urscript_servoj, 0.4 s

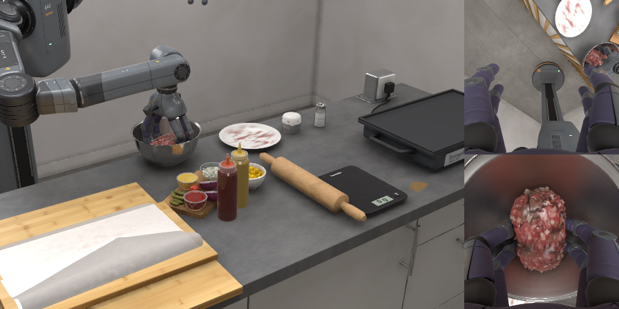R joints 56 57 -59 103 -107 96 64, 550 -221 45, -3 -2 -100, -91 41 2, 73, tips 22 -48 176, 22 44 176, -22 44 176, -22 -43 176. L joints 139 36 -120 80 -53 99 -53, 587 132 428, 0 0 -100, 0 -100 0, 151, tips 22 88 176, 22 -88 176, -22 -88 176, -22 88 176. Torso joints 701. Camera 1018 -1796 841, -15 88 -45, 98 18 1
servoj([0.9763, 1.0016, -1.0380, 1.7918, -1.8652, 1.6832, 1.1171]) # right
rq_move(132) # right
set_thumb([0.022, -0.048, 0.176]) # right
set_index([0.022, 0.044, 0.176]) # right
set_middle([-0.022, 0.044, 0.176]) # right
set_ring([-0.022, -0.043, 0.176]) # right
servoj([2.4201, 0.6226, -2.0881, 1.3993, -0.9285, 1.7285, -0.9223]) # left
rq_move(0) # left
set_thumb([0.022, 0.088, 0.176]) # left
set_index([0.022, -0.088, 0.176]) # left
set_middle([-0.022, -0.088, 0.176]) # left
set_ring([-0.022, 0.088, 0.176]) # left
set_torso([0.701])

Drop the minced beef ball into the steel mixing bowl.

servoj([0.9719, 1.0051, -1.0382, 1.7902, -1.8650, 1.6772, 1.1129]) # right
rq_move(88) # right
set_thumb([0.022, -0.062, 0.176]) # right
set_index([0.022, 0.061, 0.176]) # right
set_middle([-0.022, 0.061, 0.176]) # right
set_ring([-0.022, -0.061, 0.176]) # right
servoj([2.4197, 0.6212, -2.0880, 1.3978, -0.9281, 1.7291, -0.9224]) # left
